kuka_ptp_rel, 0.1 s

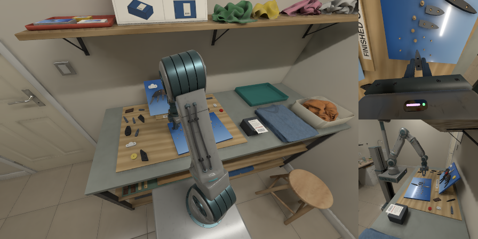R joints -19 27 -20 117 15 39 66, 498 27 929, -1 1 -100, -97 -25 1, 17. Torso joints 532. Base. Head -14 47. Camera 1 130 1543, 66 -17 -73, -25 -97 0

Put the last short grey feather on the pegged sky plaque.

PTP_REL {A1 1.41, A2 0.47, A3 -2.19, A4 -0.31, A5 1.88, A6 0.62, A7 4.01}
GRIP(0.0)
